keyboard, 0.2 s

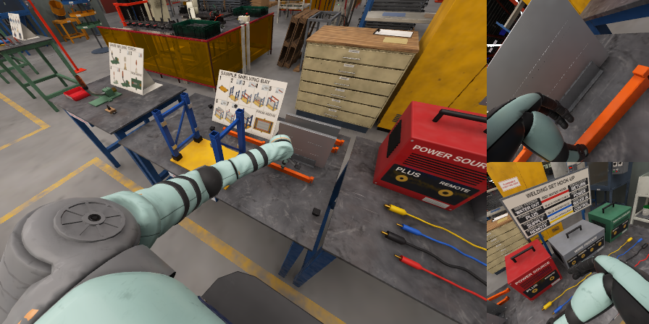R 476 140 27, -31 57 76, 93 34 13, 81, tips 13 -10 103, 18 89 104, 3 90 105. L 159 605 532, -7 100 4, -53 0 -85, 35, tips 13 -16 104, 18 -64 105, 4 -63 105. Base. Head 32 43. Camera 1404, -4 74 67, 100 5 0

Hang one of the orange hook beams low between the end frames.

L> a1 f20 w1
